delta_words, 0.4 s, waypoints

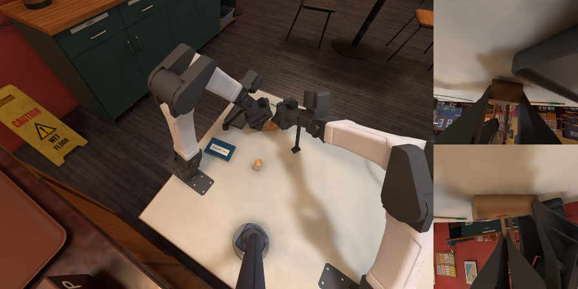R 228 575 489, -48 50 72, -83 2 -56, 4. L 174 613 496, 71 71 5, -6 -1 100, 39. Camera 1432, 0 84 55, 100 0 0

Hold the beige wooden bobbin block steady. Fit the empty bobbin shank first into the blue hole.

R up 24 away 2 tipaway 0 close 4 L tipaway 0 close 4
